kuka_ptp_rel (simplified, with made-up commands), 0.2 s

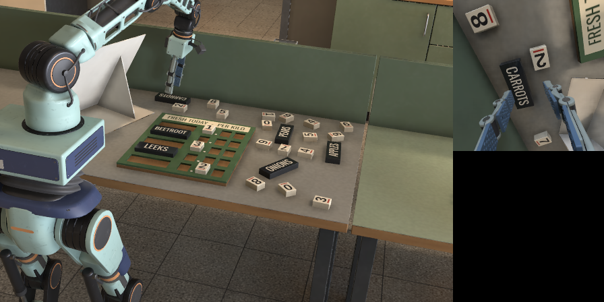R joints 24 64 27 56 -15 62 -91, 694 -81 78, 7 18 -98, -100 6 -6, 58. Torso joints 384. Base. Camera -1235 -748 850, 87 21 -45, 26 -96 6

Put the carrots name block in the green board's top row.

PTP_REL {A1 -2.24, A2 3.82, A3 -0.32, A4 -6.33, A5 -0.23, A6 1.93, A7 0.01}
